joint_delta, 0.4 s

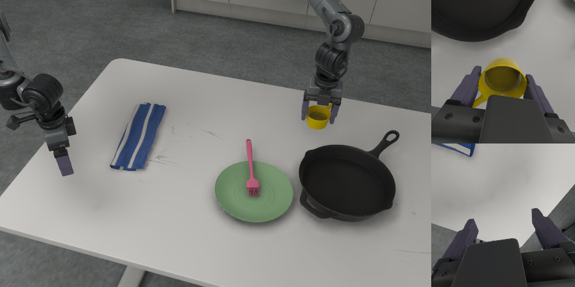R joints -23 1 -10 115 -46 -94 -35, 261 -134 141, 0 0 -100, 100 1 0, 94. L joints -3 62 -13 73 -66 -22 39, 319 589 120, 0 1 -100, -52 -86 0, 72. Torso joints 594. Base. Camera 1113 -48 952, -66 26 -70, 35 94 2

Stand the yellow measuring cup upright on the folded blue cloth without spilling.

R500501499500500500501500 L353512537717530447651497 B500500500
